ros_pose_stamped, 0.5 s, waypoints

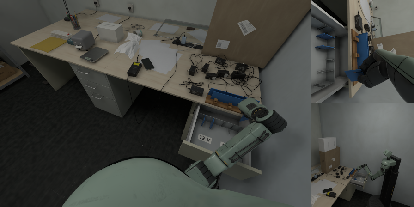R 326 -645 249, -1 -63 -78, 100 -5 3, 0, tips 19 46 148, 31 63 150, 8 65 149, -13 52 68. Base. Head -18 52. Camera 102 -24 858, 59 -19 -79, -31 -95 0
pose: {position: {x: 0.3260, y: -0.6451, z: 0.2491}, orientation: {x: 0.687, y: 0.645, z: -0.232, w: 0.240}}
gripper: {position: 0.0000}
thumb: {thumb_x: 0.0193, thumb_y: 0.0457, thumb_z: 0.1481}
index: {index_x: 0.0314, index_y: 0.0627, index_z: 0.1503}
middle: {middle_x: 0.0076, middle_y: 0.0648, middle_z: 0.1492}
ring: {ring_x: -0.0134, ring_y: 0.0521, ring_z: 0.0677}
base: {forward: 0.0000, left: 0.0000, turn_left: 0.000}
head: {pan: -0.314, tilt: 0.904}

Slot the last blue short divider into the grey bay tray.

pose: {position: {x: 0.3116, y: -0.6209, z: 0.2117}, orientation: {x: 0.457, y: 0.828, z: -0.170, w: 0.277}}
thumb: {thumb_x: 0.0215, thumb_y: 0.0623, thumb_z: 0.1420}
index: {index_x: 0.0292, index_y: 0.0544, index_z: 0.1472}
middle: {middle_x: 0.0072, middle_y: 0.0589, middle_z: 0.1465}
ring: {ring_x: -0.0134, ring_y: 0.0522, ring_z: 0.0677}
base: {forward: -0.0002, left: 0.0000, turn_left: -0.001}
